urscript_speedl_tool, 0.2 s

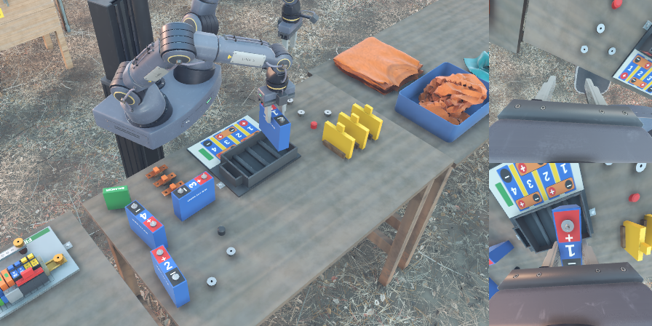R 101 1024 1195, 0 100 0, 89 0 46, 40. L 167 997 1556, 0 100 0, -50 0 -87, 58. Base. Camera 1213, 0 72 69, 100 0 0

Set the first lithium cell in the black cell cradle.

speedl(in_tool([0.054, 0.109, 0.074, -0.03, 0.01, -0.76]), a=5) # right
rq_move(255) # right
speedl(in_tool([0.001, -0.003, 0.001, 0.00, 0.00, 0.00]), a=5) # left
rq_move(121) # left
set_base([0.000, 0.000, 0.00])
